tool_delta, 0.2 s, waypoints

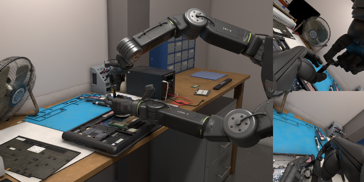R -85 316 1089, -7 100 4, -39 -6 92, 3, tips 13 28 89, 15 48 91, 5 38 53, -9 36 47, -18 35 43. L -85 340 1080, -36 0 93, 93 0 36, 23, tips 13 -22 105, 20 -57 106, 5 -57 105, -8 -34 55, -18 -33 50. Camera 450, 0 28 96, 100 0 0

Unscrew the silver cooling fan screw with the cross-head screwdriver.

R500500498500500500497t503513494i503487493m500500500r500499500l501499501 L500500500500500500501t500500500i500501500m500501500r500499500l500500500
